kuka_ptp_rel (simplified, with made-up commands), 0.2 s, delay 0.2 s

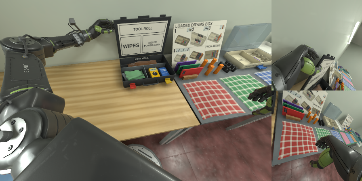R joints 87 71 -76 118 66 -74 49, 485 -301 161, 3 0 -100, 100 -1 3, 60, tips 15 9 124, 21 85 125, 4 84 125, -13 85 122, -28 86 109. L joints 105 67 -130 54 46 55 131, 605 474 279, 43 -90 -8, -85 -37 -37, 31, tips 16 -26 124, 21 -71 125, 4 -72 125, -12 -72 122, -27 -74 109. Torso joints 344. Base. Head 28 52. Camera 89 36 505, 54 29 -79, 47 -88 0

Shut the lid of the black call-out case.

R: GRIP(60.5)
L: PTP_REL {A1 -0.44, A2 -0.83, A3 0.72, A4 0.32, A5 0.43, A6 -1.11, A7 -0.58}
L: GRIP(25.2)
L: SET_thumb({thumb_x -0.6, thumb_y 4.4, thumb_z 2.4})
L: SET_middle({middle_x 0.0, middle_y 3.3, middle_z 0.6})
L: SET_ring({ring_x 0.0, ring_y 3.9, ring_z 0.0})
L: SET_little({little_x 0.0, little_y 2.9, little_z 0.0})
